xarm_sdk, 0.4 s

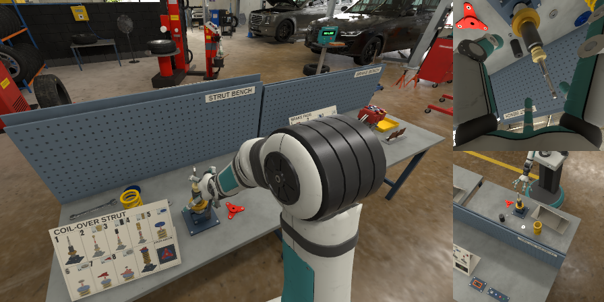R 602 69 307, 68 9 -72, 69 23 68, 128, tips 0 -72 147, 113 -37 129, 42 58 147, -42 58 147, -112 -37 129. Base. Head -17 37. Camera 23 162 943, 76 -23 -61, -29 -96 0
arm.set_servo_cartesian([602.0, 68.8, 307.1, 136.6, 5.5, 103.0])
arm.set_gripper_position(688)
arm.move_thumb(0.0, -72.1, 147.1)
arm.move_index(112.6, -37.0, 129.2)
arm.move_middle(42.4, 58.2, 147.1)
arm.move_ring(-42.4, 58.2, 146.9)
arm.move_little(-112.4, -36.7, 128.9)
base.move(0.0, 0.0, 0.0)
head.move(-17.0, 37.4)

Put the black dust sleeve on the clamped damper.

arm.set_servo_cartesian([631.2, -10.4, 276.3, 140.5, 19.4, 110.8])
arm.set_gripper_position(537)
arm.move_thumb(0.0, -61.8, 147.1)
arm.move_index(112.7, -37.1, 129.5)
arm.move_middle(31.7, 43.9, 147.0)
arm.move_ring(-32.1, 43.6, 146.9)
arm.move_little(-112.5, -36.8, 128.8)
base.move(0.1, 0.0, 0.0)
